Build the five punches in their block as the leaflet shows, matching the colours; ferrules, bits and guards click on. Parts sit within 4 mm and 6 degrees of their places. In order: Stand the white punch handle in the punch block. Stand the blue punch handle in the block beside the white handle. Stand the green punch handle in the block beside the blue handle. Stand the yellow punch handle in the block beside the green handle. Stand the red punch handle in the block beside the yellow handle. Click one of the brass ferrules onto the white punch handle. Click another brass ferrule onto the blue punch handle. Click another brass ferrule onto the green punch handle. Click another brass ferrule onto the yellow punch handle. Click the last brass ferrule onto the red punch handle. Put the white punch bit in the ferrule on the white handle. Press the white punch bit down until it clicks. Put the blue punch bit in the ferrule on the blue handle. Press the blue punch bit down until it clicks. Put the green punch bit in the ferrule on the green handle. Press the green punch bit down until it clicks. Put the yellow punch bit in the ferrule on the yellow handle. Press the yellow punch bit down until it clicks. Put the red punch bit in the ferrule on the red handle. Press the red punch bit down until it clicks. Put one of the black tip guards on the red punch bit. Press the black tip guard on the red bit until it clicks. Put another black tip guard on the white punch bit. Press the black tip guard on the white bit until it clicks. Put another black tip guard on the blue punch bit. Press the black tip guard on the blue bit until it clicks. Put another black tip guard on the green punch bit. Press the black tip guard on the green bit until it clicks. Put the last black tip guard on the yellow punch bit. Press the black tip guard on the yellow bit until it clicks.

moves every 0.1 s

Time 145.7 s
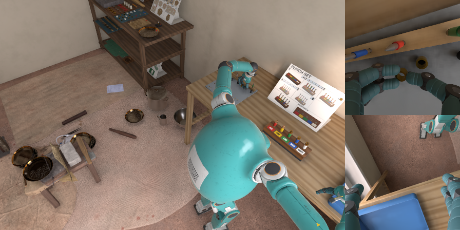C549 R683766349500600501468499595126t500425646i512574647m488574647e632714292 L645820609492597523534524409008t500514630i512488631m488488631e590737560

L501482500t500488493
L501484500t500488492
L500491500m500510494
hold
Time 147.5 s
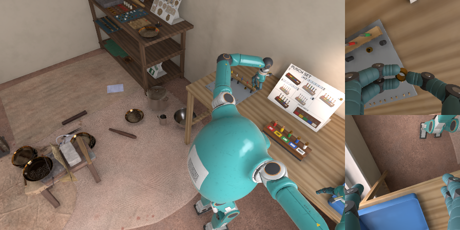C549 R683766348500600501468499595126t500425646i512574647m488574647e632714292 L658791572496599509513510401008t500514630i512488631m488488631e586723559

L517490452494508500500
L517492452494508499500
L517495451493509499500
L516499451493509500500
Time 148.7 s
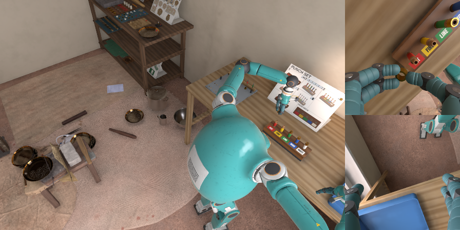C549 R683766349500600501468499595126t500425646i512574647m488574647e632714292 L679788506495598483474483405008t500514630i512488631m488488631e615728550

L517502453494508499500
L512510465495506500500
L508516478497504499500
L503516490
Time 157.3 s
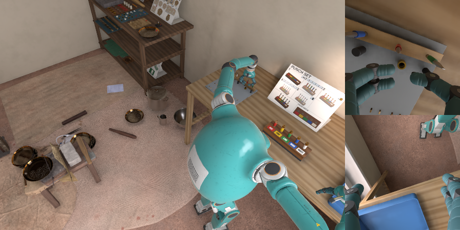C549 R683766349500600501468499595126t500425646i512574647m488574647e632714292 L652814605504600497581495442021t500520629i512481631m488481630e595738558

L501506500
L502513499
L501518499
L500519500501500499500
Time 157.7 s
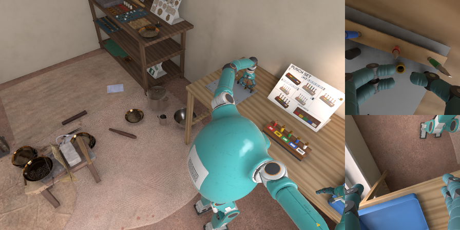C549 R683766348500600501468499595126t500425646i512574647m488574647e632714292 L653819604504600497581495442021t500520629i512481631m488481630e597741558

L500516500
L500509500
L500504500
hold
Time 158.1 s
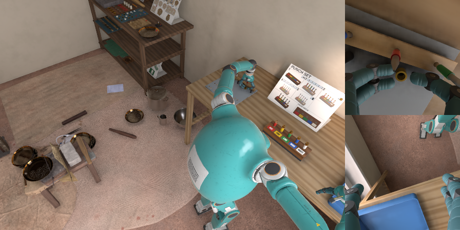C549 R683766349500600501468499595126t500425646i512574647m488574647e632714292 L653824604505600498581495442021t500520629i512481631m488481630e597743558

hold
Lt500495500i500504500m500504500
Lt500494500i500505500
Li500505500m500505500
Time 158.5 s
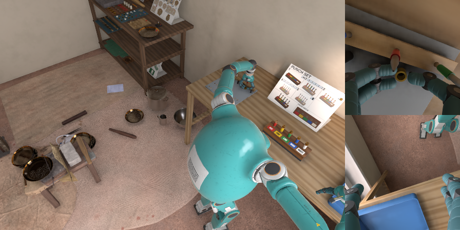C549 R683766349500600501468499595126t500425646i512574647m488574647e632714292 L653824604504600498581495442013t500515629i512485631m488484630e597743558

Lt500497500i500505500m500505500
Lt500498500i500505500m500505500
Lt500502500i500501500m500505500
Lt500500499i500502499m500501500
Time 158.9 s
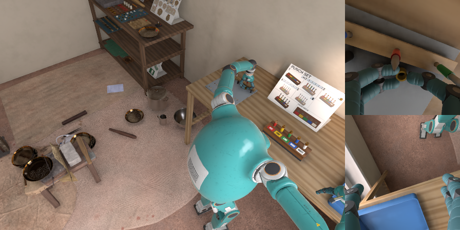C549 R683766348500600501468499595126t500425646i512574647m488574647e632714292 L653824604504600498581495442010t500515630i512487631m488489631e597743558

Lt500494496i500505497m500504497
Lt500491495i500507496m500505496
hold
Lt500492496i500508496m500506497
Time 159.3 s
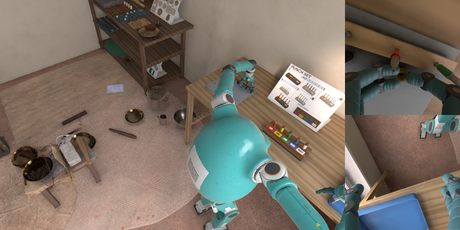C549 R683766349500600501468499595126t500425646i512574647m488574647e632714292 L653824604504600498581495442008t500514628i512488631m488489630e597743558

L500497500
L500492500
L500486501t500492496i500509495m500507496
L500483501
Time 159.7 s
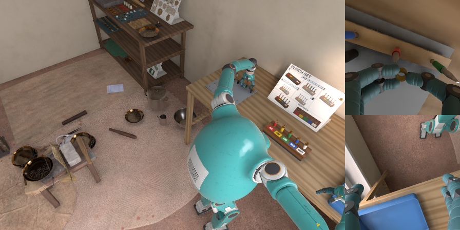C549 R683766349500600501468499595126t500425646i512574647m488574647e632714292 L653819605504600498581495442008t500513629i512488631m488489630e596742558

L500483500t500491496
L500485499i500510494
L500491500t500491495m500508495
hold
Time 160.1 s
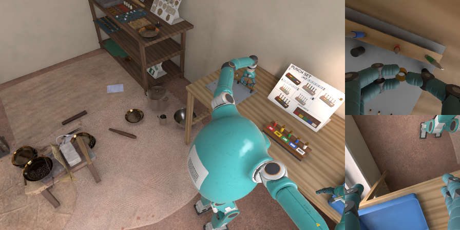C549 R683766348500600501468499595126t500425646i512574647m488574647e632714292 L653814605504600498581495442008t500513629i512488631m488489630e594738559

Li500511494
Lt500490495m500509495
L500498499
L501490497t500490494i500511493
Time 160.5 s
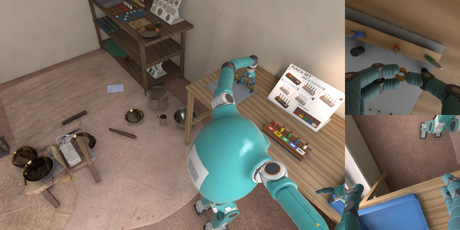C549 R683766349500600501468499595126t500425646i512574647m488574647e632714292 L653814604504600498581495442008t500513629i512487631m488489631e594738559

L502481494499501500500i500512493m500510494
L503472486499503500500
L505468476498507500500t500489494
L508469467497512499500
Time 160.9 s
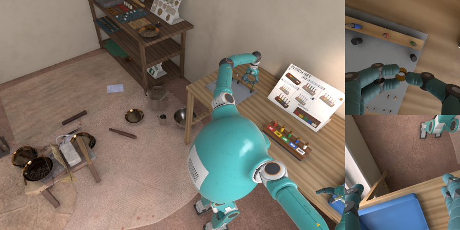C549 R683766349500600501468499595126t500425646i512574647m488574647e632714292 L655801596504600495576494435008t500513629i512488631m488489631e590731559

L510473459495515498500
L510476457495517498500e492484500
L510477457495517498500
L511482456494517498500
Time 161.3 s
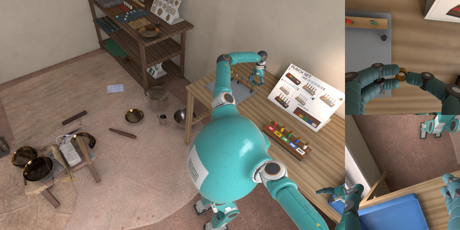C549 R683766348500600501468499595126t500425646i512574647m488574647e632714292 L658791579505599488560488421008t500513629i512488631m488489631e585724560

L511488455494517498500
L512494454494517498500
L512497453495517498500
L512500453495517498500
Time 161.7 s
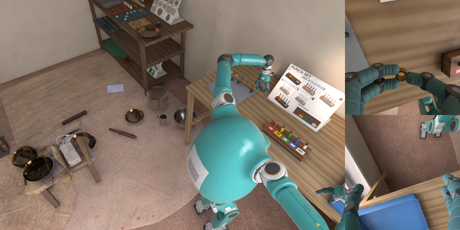C549 R683766349500600501468499595126t500425646i512574647m488574647e633714292 L663788559504598479537479409008t500513629i512488631m488489631e587724559

L512500453495517498500
L512500453495517498500
L512500453494517498500e517502497
L512500452494517498500
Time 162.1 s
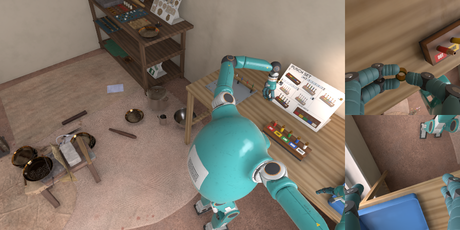C549 R683766349500600501468499595126t500425646i512574647m488574647e633714292 L668788535500595470508470405008t500513629i512488631m488489631e593725558

L512500453495517498500
L512500452495517498500
L512500453495517498500
L512501452495517498500
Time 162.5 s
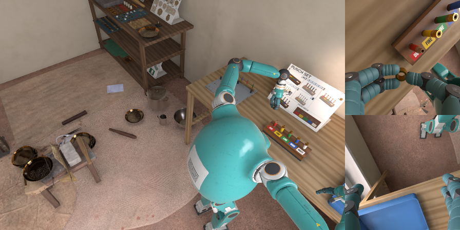C549 R683766349500600501468499595126t500425646i512574647m488574647e633714292 L672788516495594465485465408008t500513629i512488631m488489631e603729556

L511503454495516498500
L508510466496512499500
L505516479497508499500
L503516490e507506497
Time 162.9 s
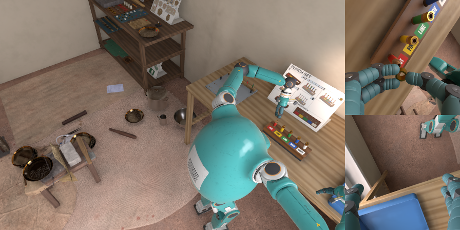C549 R683766348500600501468499595126t500425646i512574647m488574647e633714292 L676793500489591461467460415008t500513629i512488631m488489631e613734552

L501511497
L500505500
Lt500490495i500513492
hold
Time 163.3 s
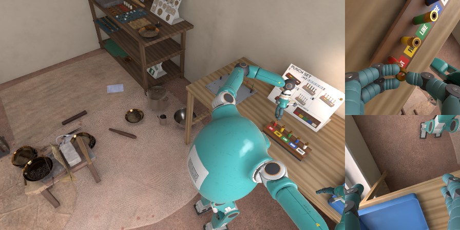C549 R683766349500600501468499595126t500425646i512574647m488574647e632714292 L676795500489591461467460415008t500513629i512488631m488489631e613734551

hold
L500502500
L500504501501500499500
L500505501
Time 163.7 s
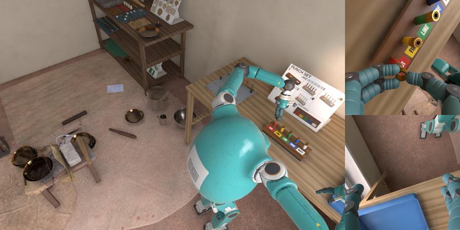C549 R683766349500600501468499595126t500425646i512574647m488574647e632714292 L676796500490592461467460414008t500513629i512488631m488489631e613734552

L500505501
L500504500
L500503498
L499502497
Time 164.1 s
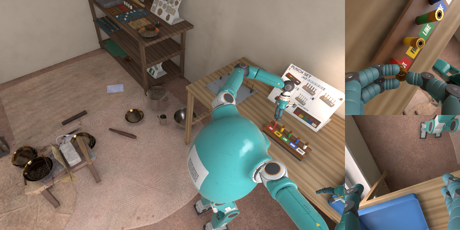C549 R683766349500600501468499595126t500425646i512574647m488574647e633714292 L676797500490592462467461414008t500513629i512488631m488489631e613735552

L498501497505500498500
L499500497513500495500
L499500497517500493500
L499501497518500493500
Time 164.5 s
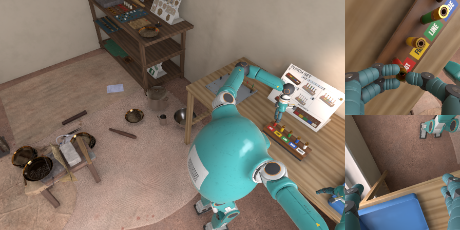C549 R683766348500600501468499595126t500425646i512574647m488574647e632714292 L676798499498598480464481409008t500513629i512488631m488489630e614732551

L499501498518500494500
L500501497517500494500
L500502498512500495500
L500503500505500498500
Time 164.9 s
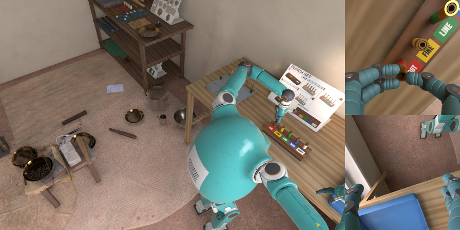C549 R683766348500600501468499595126t500425646i512574647m488574647e633714292 L676799498506600501464503407008t500513629i512488631m488489630e617729549

L500505501
L500506501
L500505501
L500505501
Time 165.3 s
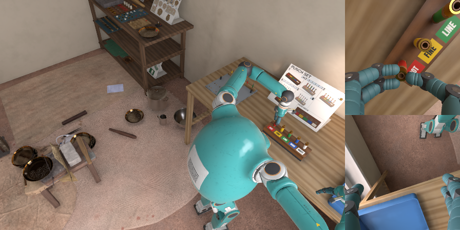C549 R683766349500600501468499595126t500425646i512574647m488574647e632714292 L676800499506600501463503407008t500513629i512488631m488489630e618730549

hold
L500500500
hold
L500500500
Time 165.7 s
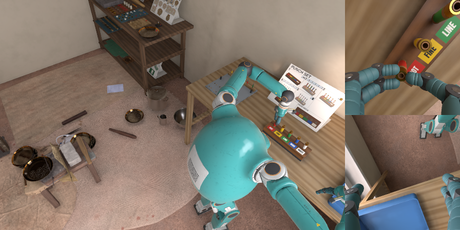C549 R683766349500600501468499595126t500425646i512574647m488574647e633714292 L676800499506600501463503407008t500513629i512488631m488489630e618730549

hold
hold
hold
L500505500t500488494i500514490m500512492
L499509500t500484491i500517488m500515490
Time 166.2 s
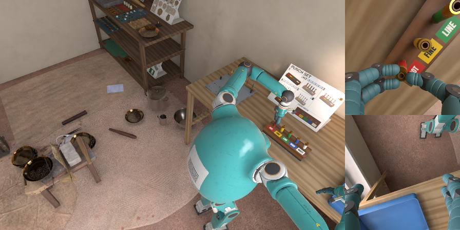C549 R683766348500600501468499595126t500425646i512574647m488574647e632714292 L676800499506600501463503407008t500513629i512488631m488489630e618730549

L499511500t500483490i500518487
L499513501
Lt500482487i500517490m500515491
Lt500482488m500515492
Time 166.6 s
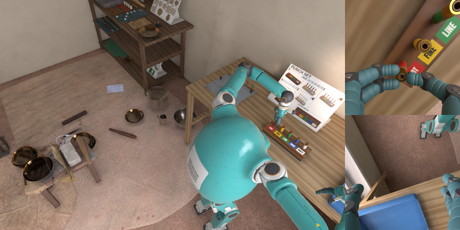C549 R682766348500600501468499595126t500425646i512574647m488574647e633714292 L676801499507600501463503407008t500513628i512488630m488489629e618730549

L498506501
L498501501
L499501501
L500501500
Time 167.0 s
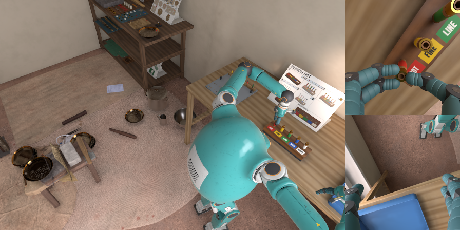C549 R683766349500600501468499595126t500425646i512574647m488574647e633714292 L676801499506600501464503407008t500513629i512488631m488489630e618730549

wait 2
Lt500486491i500513492m500512493
Lt500495497i500505498m500504498
Lt500501500i500499500m500499500
Lt500502500i500498500m500498500
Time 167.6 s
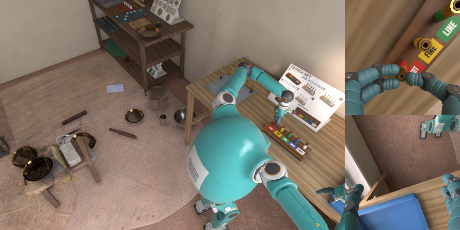C549 R683766348500600501468499595126t500425646i512574647m488574647e632714292 L676801499506600501464503407008t500513629i512487631m488489630e618730549

Lt500504500i500496500m500496500
Lt500504500i500496500m500496500
hold
Lm500498500
L500499500
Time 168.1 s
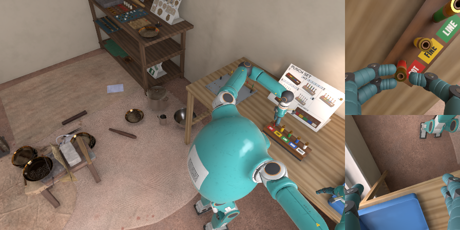C549 R683766349500600501468499595126t500425646i512574647m488574647e632714292 L676801499506600501464503407017t500518629i512483631m488484630e618730549

L500490500t500500501
L498481503
L489481517500498500500i500501499
L480486532500496501500
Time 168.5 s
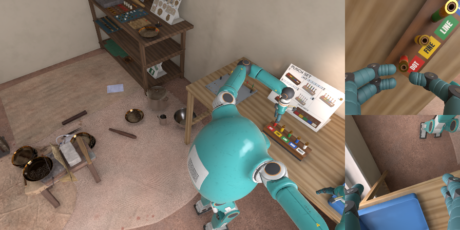C549 R683766348500600501468499595126t500425646i512574647m488574647e632714292 L675796500506600501464503407018t500518630i512483631m488484630e614727551

L475494543500494501500
L472501546500494501500
L471503547501494501500
L472503547501493501500e456489509
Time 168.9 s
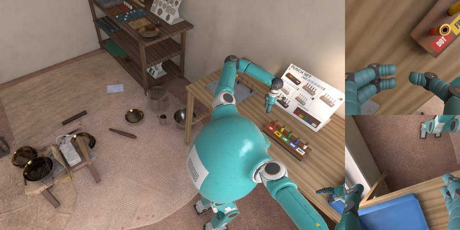C549 R683766349500600501468499595126t500425646i512574647m488574647e632714292 L662794522505600502473503404017t500518630i512483630m488484630e595724558

L472503547500493501500
L472503548500494501500
L472503547501494501500
L472503547501494500500
